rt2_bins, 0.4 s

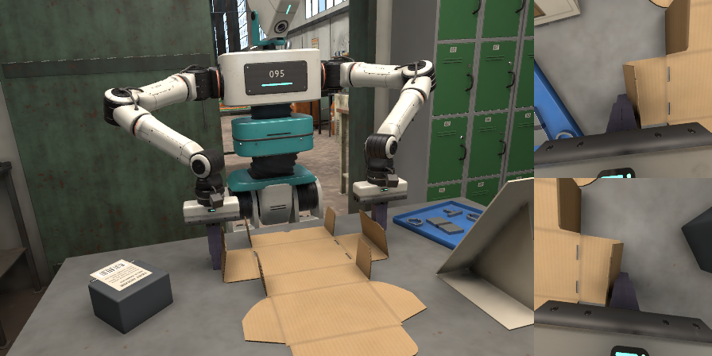R 463 -261 13, 0 -1 -100, -5 -100 1, 0. L 483 173 13, 0 1 -100, -5 -100 -1, 0. Base. Camera 1277 -293 460, -94 20 -28, 23 97 -6

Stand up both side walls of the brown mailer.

0 129 133 147 143 128 128 254 128 123 148 113 128 129 245 128 128 128
